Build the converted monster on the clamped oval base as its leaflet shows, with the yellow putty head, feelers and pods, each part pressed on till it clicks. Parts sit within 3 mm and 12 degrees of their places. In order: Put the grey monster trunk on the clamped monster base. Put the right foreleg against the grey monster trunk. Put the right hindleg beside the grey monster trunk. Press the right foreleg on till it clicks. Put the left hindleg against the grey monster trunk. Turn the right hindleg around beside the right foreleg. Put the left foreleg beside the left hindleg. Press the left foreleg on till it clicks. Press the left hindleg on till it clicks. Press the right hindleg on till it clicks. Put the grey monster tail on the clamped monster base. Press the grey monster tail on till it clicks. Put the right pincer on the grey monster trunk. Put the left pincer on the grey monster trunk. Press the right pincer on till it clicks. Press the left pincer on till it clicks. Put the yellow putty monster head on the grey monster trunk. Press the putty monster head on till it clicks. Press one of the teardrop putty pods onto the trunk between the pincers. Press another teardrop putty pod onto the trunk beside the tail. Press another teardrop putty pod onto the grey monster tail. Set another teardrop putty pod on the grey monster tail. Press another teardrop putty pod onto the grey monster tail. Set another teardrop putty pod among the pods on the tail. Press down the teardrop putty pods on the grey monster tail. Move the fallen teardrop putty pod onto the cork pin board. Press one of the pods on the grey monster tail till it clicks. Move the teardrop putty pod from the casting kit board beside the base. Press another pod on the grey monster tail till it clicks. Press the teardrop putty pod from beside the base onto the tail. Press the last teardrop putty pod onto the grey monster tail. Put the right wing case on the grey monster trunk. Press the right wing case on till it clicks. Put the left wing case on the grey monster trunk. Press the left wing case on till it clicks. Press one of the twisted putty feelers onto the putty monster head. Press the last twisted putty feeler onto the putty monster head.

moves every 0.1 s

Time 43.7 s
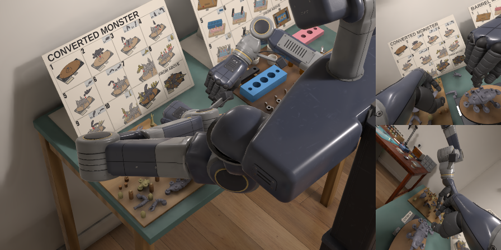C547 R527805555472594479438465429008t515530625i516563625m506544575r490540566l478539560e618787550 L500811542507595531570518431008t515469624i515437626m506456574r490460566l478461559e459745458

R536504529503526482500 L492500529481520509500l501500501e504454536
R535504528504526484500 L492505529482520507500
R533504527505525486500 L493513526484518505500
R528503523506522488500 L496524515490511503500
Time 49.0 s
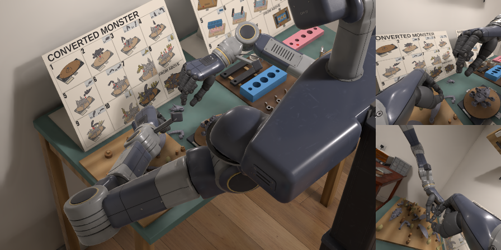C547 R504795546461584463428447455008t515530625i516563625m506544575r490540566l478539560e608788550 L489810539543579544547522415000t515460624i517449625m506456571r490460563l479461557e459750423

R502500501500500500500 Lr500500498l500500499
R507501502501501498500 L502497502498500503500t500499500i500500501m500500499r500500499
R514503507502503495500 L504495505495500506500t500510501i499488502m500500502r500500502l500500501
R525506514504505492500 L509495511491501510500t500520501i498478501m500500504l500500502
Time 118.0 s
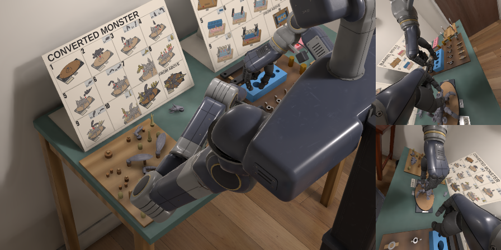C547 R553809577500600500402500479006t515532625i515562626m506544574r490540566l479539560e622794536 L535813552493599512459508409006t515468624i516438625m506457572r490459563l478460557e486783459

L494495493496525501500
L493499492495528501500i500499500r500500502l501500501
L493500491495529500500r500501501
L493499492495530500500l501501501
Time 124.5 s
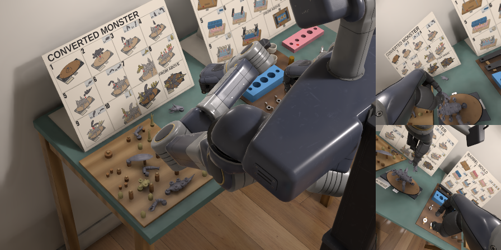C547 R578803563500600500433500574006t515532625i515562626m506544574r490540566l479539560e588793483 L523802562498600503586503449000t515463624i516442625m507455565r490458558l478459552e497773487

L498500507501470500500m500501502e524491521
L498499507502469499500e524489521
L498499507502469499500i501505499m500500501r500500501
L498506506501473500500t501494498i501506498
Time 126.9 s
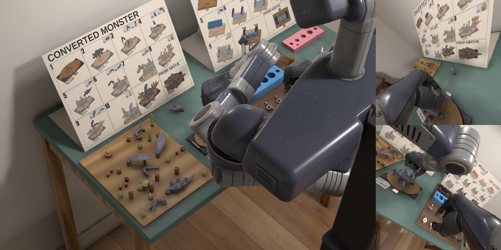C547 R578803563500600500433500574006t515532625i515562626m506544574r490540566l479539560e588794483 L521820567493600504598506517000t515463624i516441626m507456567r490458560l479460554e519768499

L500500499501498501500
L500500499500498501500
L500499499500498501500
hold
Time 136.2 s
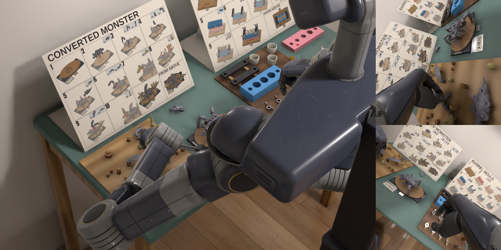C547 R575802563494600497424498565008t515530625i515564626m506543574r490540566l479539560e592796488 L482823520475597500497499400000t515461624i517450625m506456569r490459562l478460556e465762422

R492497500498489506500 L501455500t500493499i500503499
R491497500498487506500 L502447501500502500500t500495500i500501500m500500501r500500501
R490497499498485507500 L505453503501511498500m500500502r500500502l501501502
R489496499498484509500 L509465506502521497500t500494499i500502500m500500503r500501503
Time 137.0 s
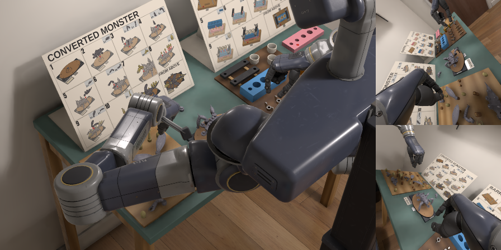C547 R563799562473595484405477523008t515530625i515564626m506543574r490540566l479539560e607800504 L488799526483597518446506416000t515458625i516447626m506456572r490460564l479461558e455735424

R486495500501481512500 L510500509507529501500
R486496499502482513500 L511500509507529502500
R485496499502482514500 L512500508507530503500i501504499
R485495499503481515500e518497521 L512500508507529504500
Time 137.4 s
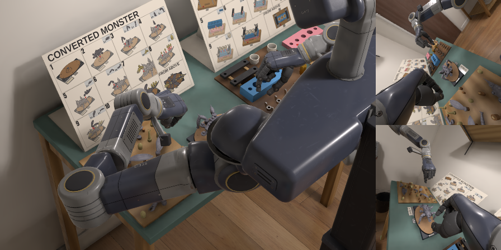C547 R556797562460589477409458495008t515530625i515564626m506543574r490540566l479539560e614800513 L493799530491594533415510448000t515458625i516447626m506456571r490460564l479461557e456742427

R485495500504481516500 L512501509508528506500t501497499m500500501
R485496500504482516500 L511501509508528507500e502513520
R484496499505481517500 L511500508509528508500l500500501e501507521
R483495499506482517500 L512500508510527509500
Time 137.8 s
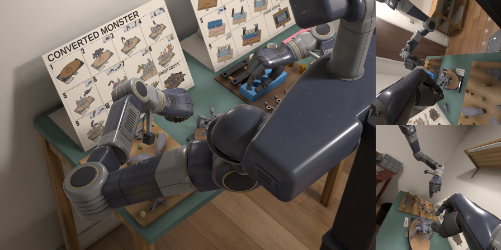C547 R548795562447579470428439467008t515530625i515564626m506543574r490540566l479539560e620798523 L498799535498588548401504488000t515458625i517447626m506456572r490460564l478461558e457748435

R483495499507482518500 L512501508510526510500t500497498
R483495499508482519500 L511501508510526511500l501500500
R483495500509483519500 L511500508511525511500m500500499e501498521
R482496499510484520500 L511501508511525512500t501495498i501505498r500499499l501499499e500495520
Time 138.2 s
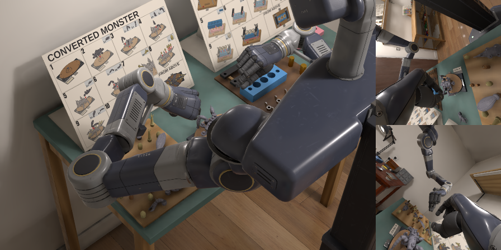C547 R540792562436567463458429444008t515530625i515564626m506543574r490540566l479539560e621794535 L503800539505580560404487526000t515459624i517448626m506456572r490460564l479461558e458750444

R481496498510485521500 L511501508512524514500m500500498r500499498l500499498e501496520
R480496498511486521500 L511500508512522514500t500496499m500500498e501496517
R478498496511487520500 L510500507511519512500t500496499e501495514
R475502493510489518500 L508501505510516511500i500504499r500500499
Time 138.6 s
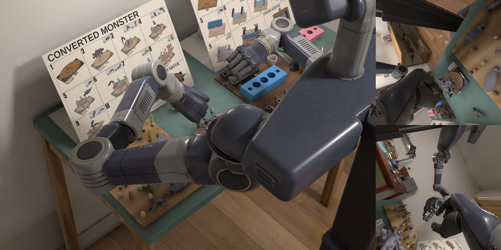C547 R530791560426551457494431428008t515530625i515564626m506543574r490540566l479539560e615790545 L507800544511570570422463550000t515459624i517447626m506456570r490459562l478460556e458748451

R473508489507493512500 L506504503507511508500
R474512487504497506500 L504507501504506505500
R480511488 L502506500502502502500
R487507491
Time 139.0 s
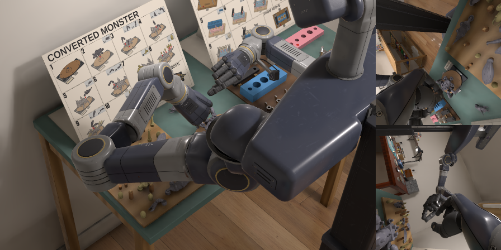C547 R520795556424547456503435424008t515530625i515564626m506543574r490540566l479539560e609789548 L509802545513567573429455554000t515458624i517447626m506456570r490459562l478460556e458748453

R494504495
R499501498 Lt500497499
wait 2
Li501504499
hold
L500500498
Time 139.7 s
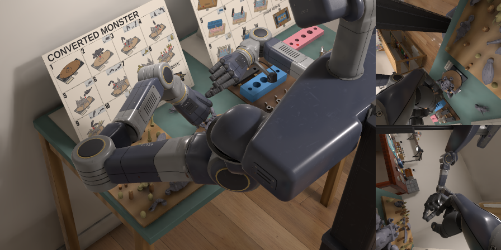C547 R519796555424547456503435424008t515530625i515564626m506543574r490540566l479539560e608789547 L508802545513567573429455554000t515459624i517447626m506456570r490459562l478460556e458748453

hold
hold
hold
L499495498499498498500t500498499i500502499
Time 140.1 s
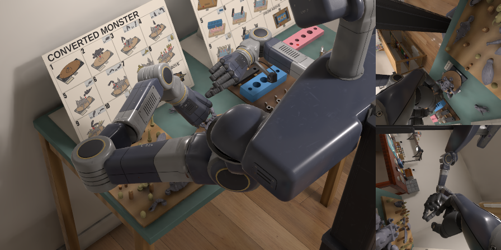C547 R519796555424547456503435424008t515530625i515564626m506543574r490540566l479539560e608789547 L508802544513567573428455553000t514459624i517448626m506456570r490459562l478460556e458748452

L497491496496495495500t500503499i499497500m500500502r500500502l501500501
R501499499 L495492494493491492500t500509499i499490500m500500504r500501503l501501503
L493497493491487489500t500509499i498486501m500500504e499503492
L491499491489483486500t500507500i499491499r500500502l500500502e500506489
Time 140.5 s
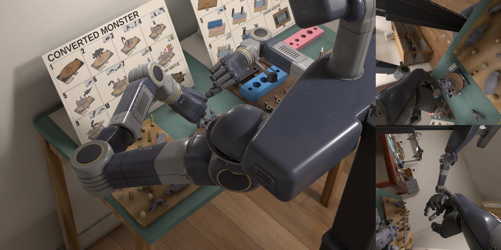C547 R519796555424547456503435424008t515530625i515564626m506543574r490540566l479539560e609790547 L506800542512572568417469547003t514466623i516441626m506456573r490460565l479461558e458749450

L489498490487480484500l500500501e500506486
L489498490487478484500t501500501r500500501e500505484
R501500499 L489499490487478486500
L490499490487477487500
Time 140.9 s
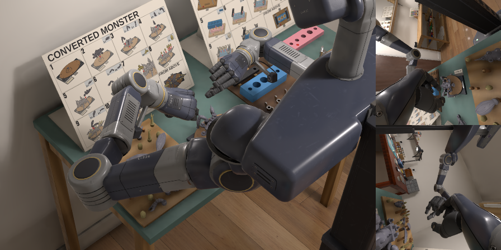C547 R519796555424547456503435424008t515530625i515564626m506543574r490540566l479539560e609790547 L500800537509583555401500517007t515469624i516438625m507456574r490460566l479461559e458751443

L490499490487476487500
L489499489487476488500e500500482
L489498489488476489500e499496482
L489499490488475490500t500499500e499494481
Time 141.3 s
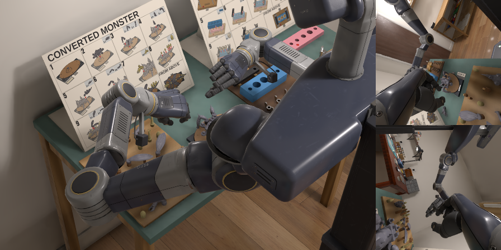C547 R519796555424547456503435424008t515530625i515564626m506543574r490540566l479539560e609790547 L495800532507591541404517478007t515468624i516438625m507456574r490460566l479461559e458751434

L489499490488474491500e499492482
L489499490488474493500e498489483
L490499490488474494500e497485484
L490499490488473494500e496479486
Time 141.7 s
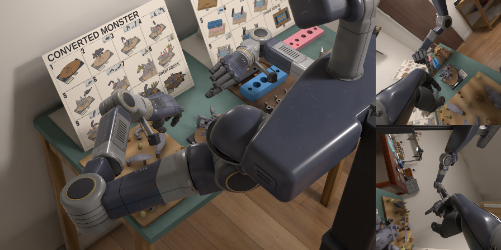C547 R519796555424547456503435424008t515530625i515564626m506543574r490540566l479539560e609790547 L490800528504597526423519440006t515468624i516438625m507456574r490460566l479461559e457746426

L490499489489473495500e496473489
L490499490489473496500
L490499490489473497500
L490501490489472499500
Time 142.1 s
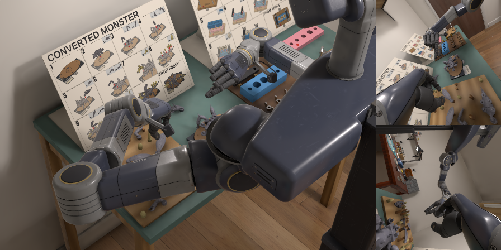C547 R519796555424547456503435424008t515530625i515564626m506543574r490540566l479539560e609789547 L485800523502599510455510411006t515467624i516438625m507456574r490460566l479461559e455732422

L490505490490473500500e497450515
L493523493492479500500e497471520
L496541495495485500500e497502520
L498546497497492500500e497523515
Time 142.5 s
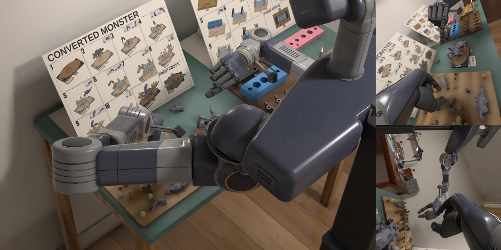C547 R519796555424547456503435424008t515530625i515564626m506543574r490540566l479539560e609790547 L482813520500600500481500402006t515467624i516438625m507456574r490460566l479461559e454721429

L500540498e499528509
L500529499
L501519499
L501509500
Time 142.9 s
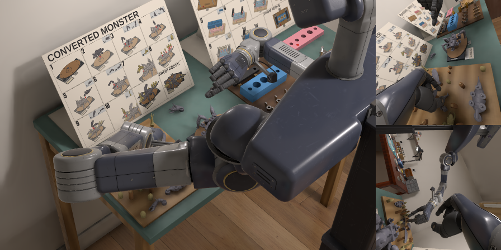C547 R519796555424548456503435424008t515530625i515564626m506543574r490540566l479539560e609789547 L482824519500600499482500402006t515467624i516438625m507456574r490460566l479461559e454731432

L501502500
hold
hold
L502503498500503500500
L502507498500506500500e499498506
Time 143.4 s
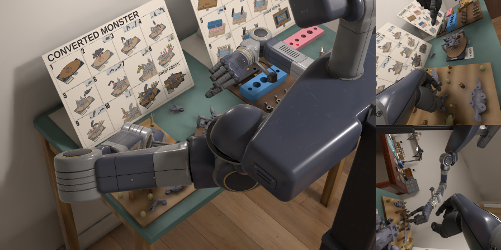C547 R519796555424547456503435424008t515530625i515564626m506543574r490540566l479539560e609789547 L482824520500600500481500402006t515467624i516438625m507456574r490460566l479461559e454731433

L501511498500506500500e500507502
L501513499500504500500
L501511499
L501508499
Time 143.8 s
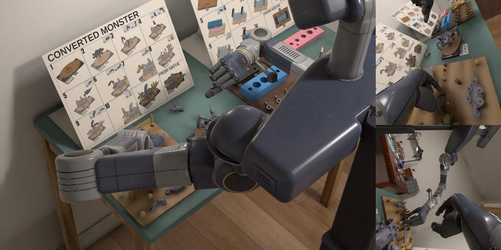C547 R519796555424548456503435424008t515530625i515564626m506543574r490540566l479539560e609790547 L482830519500600499474499403006t515467624i516438625m507456574r490460566l479461559e454734434

L502505499
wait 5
L501499500
hold
hold
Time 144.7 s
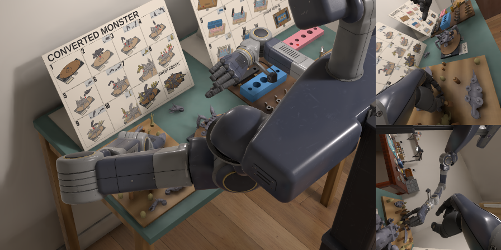C547 R519796555424547456503435424008t515530625i515564626m506543574r490540566l479539560e609790547 L482831519500600499474499403006t515467624i516438625m507456574r490460566l479461559e454736434

hold
Lt500496500i500502501
hold
Lt500496500i500504500
Lt500496500i501506500
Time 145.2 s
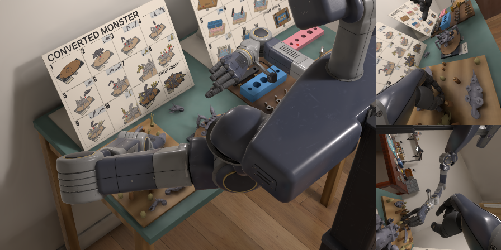C547 R519796555424547456503435424008t515530625i515564626m506543574r490540566l479539560e609790547 L482831519500600499474499403001t515464624i516440626m507456574r490460566l479461559e454736434

Lt500496500i501506500
Lt500496500i501506500
Lt499495500i500506499
Lt500497499i501506498
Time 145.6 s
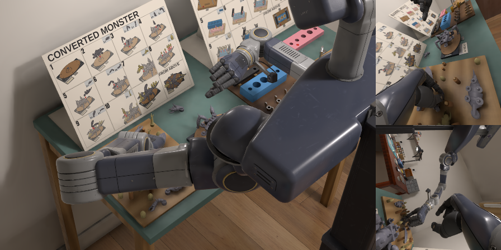C547 R519796555424547456503435424008t515530625i515564626m506543574r490540566l479539560e609790547 L482831519500600499474500403000t515461625i516445627m506456574r490460566l479461559e454736434

Lt500493497i501509496m500500498r500499498l500500498
Lt501493497m500500497r500500497
Lt501490497i501509498m500500497l501500497
Li501506499m500500497r500500497
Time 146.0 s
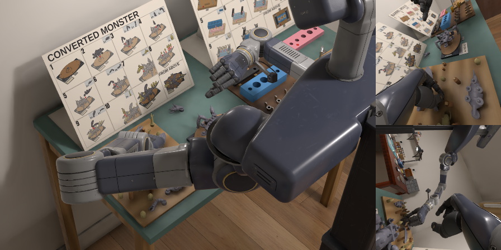C547 R519796555424547456503435424008t515530625i515564626m506543574r490540566l479539560e609790547 L482831519500600500474500403000t515459624i517448625m507456571r490460563l479461557e454735434

L501499499m500500497r500500497l501499498
L501497499i501507498m500500497l500499498
L501493499t501494498m500500497r500499498
L501487499i501508497l500499498
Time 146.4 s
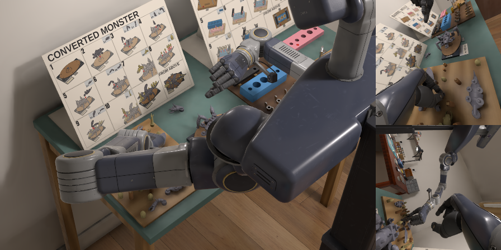C547 R519796555424547456503435424008t515530625i515564626m506543574r490540566l479539560e609790547 L482829519500600499474499403000t515458624i517449626m507456567r490459560l479460555e454734434

L501479499t501493498i502509497r500499498
L501469499t502491497i502511496m500500498r500499498l500499498e499479495
L502459500501502500500t501495499i500503499m500500501r500499500l500500501e499474492
Re499499501 L503449501502505500500m500500503r500500503l501501502e501473487
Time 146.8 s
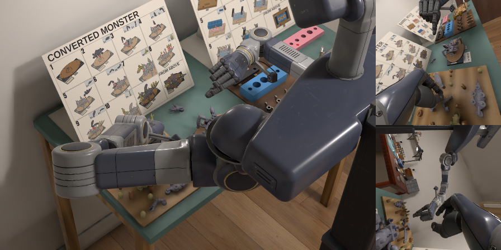C547 R519796555424547456503435424008t515530625i515564626m506543574r490540566l479539560e609789547 L482814519500600500472500404000t514460625i517450625m507456567r490458559l478459554e454726431

L505455502505511501500t501496500i500501500m500500505r500501504l501502504
L508472506508520502500t501495499m500500505r500501504l500501504
L509489508510526502500t501494498i500503499r500501503
L508497508511528503500t501494498m500500501r500500501l500500501
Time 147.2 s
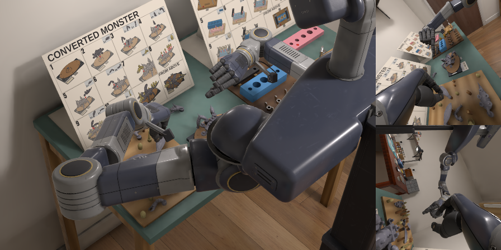C547 R519796555424547456503435424008t515530625i515564626m506543574r490540566l479539560e609790547 L485803523499599513444510418000t514459625i517448626m507456572r490460564l478460558e455730423

L508500508512528505500i501505498m500500499l501500499e505537500
L509500509512527507500m500500498r500500499
L510500509511527508500t501496499i501503499r500500499
L510500508511527509500t501498499i500499500m500500501r499500500l500500501
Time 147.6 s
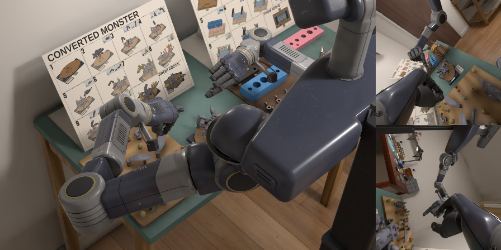C547 R519796555424548456503435424008t515530625i515564626m506543574r490540566l479539560e609790547 L489803527498595530415514449000t514460625i517450625m507456570r490460563l479461557e457744425

L509501508511527510500m500500502r500500502e501512516
L509501508511526511500t501498499i500498500m500500503l500500502e500507518
L509500509511525513500r500500502e499503518
L509500509511524514500t501497499i500499500e499502518
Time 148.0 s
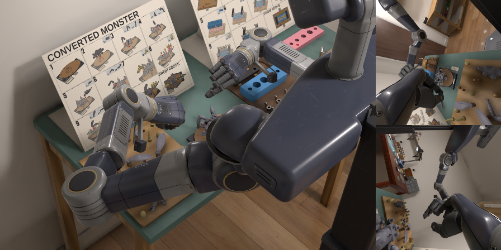C547 R519796555424548456503435424008t515530625i515564626m506543574r490540566l479539560e609790547 L492803532497588547401503487000t514461625i517450625m507456573r490460565l479461559e457748432

L509500508511524515500t501496499e499499518
R502499500501500501500 L509501508511524515500e499498517
R502498500502500501500 L509501508511523516500e498494516
R502498500 L509500508511522518500
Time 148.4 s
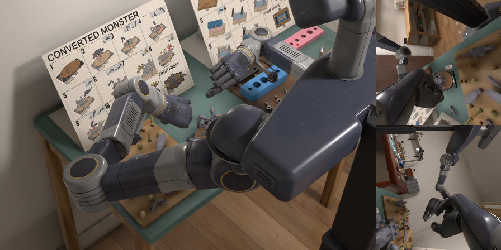C547 R519796555423548457503436423008t515530625i515564626m506543574r490540566l479539560e609790547 L496804536496578562405478521000t514461625i517450625m507456573r490460566l479461559e456747439

R503498500502500500500 L510500508510521519500
R504497500503499501500 L509501509510520519500
R504496501503499502500 L509501508510519520500
R503496501504500502500 L509500508510518521500e498485516
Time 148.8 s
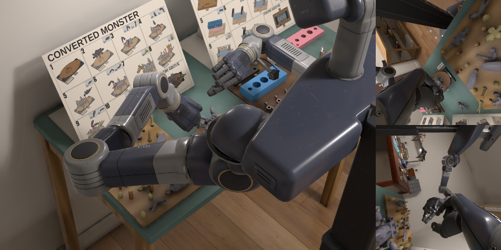C547 R521795556423548458505439421008t515530625i515564626m506543574r490540566l479539560e609789548 L499804541495567574426448542000t514461625i517450625m507456573r490460566l479461559e456743446

R503497500506500502500 L509500507510516520500t500497499e499485516
R502497500507500502500 L507500506509514517500e500486515
R500498499508500503500 L505503505506510513500e501492513
R497499498508499503500 L504507503504506509500t501497499
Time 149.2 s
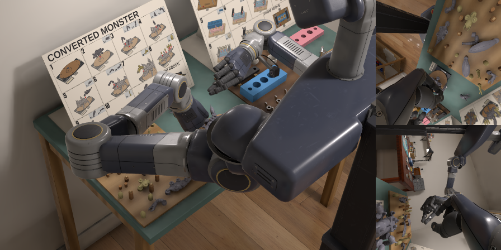C547 R521794557421549464507449414008t515530625i515564626m506543574r490540566l479539560e610789548 L502804544495557582449428547000t514461625i517450625m507456573r490460566l479461559e455737452

R493503496507499502500 L503507500502503505500
R487507494504500501500 Li500499500
R486508493
R489506494e496498504 Lr500500499
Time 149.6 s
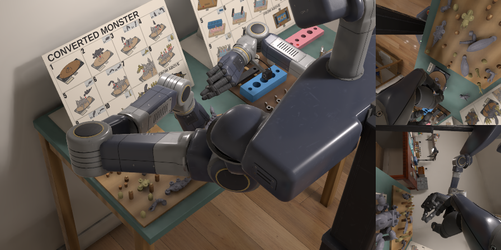C547 R515797555420550466508453412008t515530625i515564626m506543574r490540566l479539560e608789548 L502806544495556583452426547000t514461625i517450625m507456573r490460566l479461559e456737453

R493504496
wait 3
R501499499
Lm500500499
L500500499
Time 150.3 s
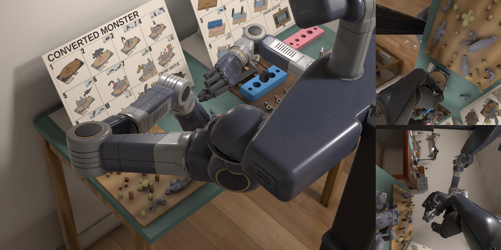C547 R514797554420550466508453412008t515530625i515564626m506543574r490540566l479539560e608789549 L502806544495556583452426547000t514461625i517450625m507456573r490460565l479461559e456737453

hold
L500500499
hold
hold
hold
hold
hold
hold
hold
hold
hold
hold
Li500498500
hold
hold
hold
hold
hold
hold
hold
hold
Li500498500
hold
hold
hold
hold
Ll500500499
hold
hold
hold
hold
hold
Li500498500
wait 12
Lt500498499
hold
Lt500497499
Lt500496499i500499500
Lm500500499r500500499
Ll500500499
hold
hold
hold
hold
hold
Li500498500
hold
Lt501497499
hold
hold
Ll501500500
Li500499500
hold
hold
hold
hold
Lm500500499
Lr500500499
hold
Li500498500
Li500498500
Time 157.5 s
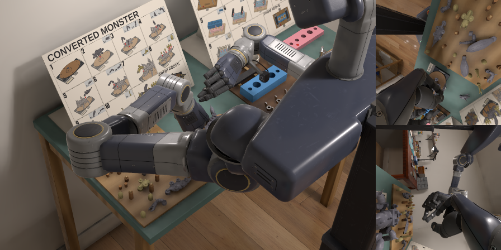C547 R514797554420550466508453412008t515530625i515564626m506543574r490540566l479539560e608789549 L502806544495556583452426547000t514461624i519450625m507456571r490460563l479461557e456738453

Li500498500
Li500498500
Li500498500
Li500498500
Li500498500
Li500498500
Li500498500
Li500498500
Li500498500
Li500498500
Li500498500
Li500498500
Li500498500
Li500498500
Li500498500
Li500498500
Li500498500
Li500498500
Li500498500
L500497499500499498500t500498498i500497500
L499493497498496496500t500504499i500492501m500500502r500500501l500500501
L498492495496493492500t500510500i499486502m500500503r500500502l500500502
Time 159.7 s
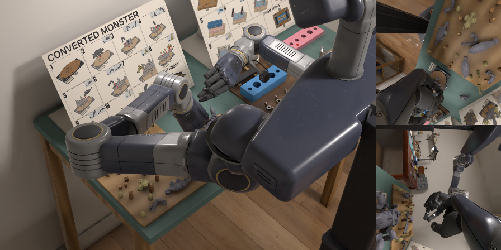C547 R514798554420550466508453412008t515530625i515564626m506543574r490540566l479539560e608789549 L502805544494557582448428546000t514462623i519449625m507456571r490460563l479461557e456737452

L496494494495489487500t500511500i499484501m500500503
L494498492493485484500t500507501i498488500r500500502
L493499490492482482500t500502500i498495498
L493498490491479481500e500510483
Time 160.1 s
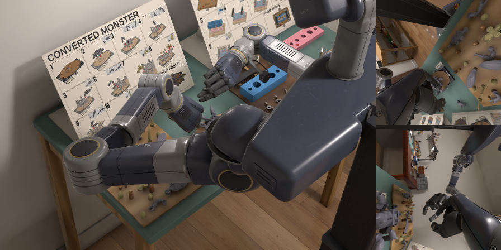C547 R514798554420550466508453412008t515530625i515564626m506543574r490540566l479539560e608789549 L499804540491568573421451536011t514472624i516436626m507456574r490460566l479461559e455742446

L493498490491478481500t501498500i499501499e500507483
L493498490492477482500
L493499490492477483500
L493499490492476485500
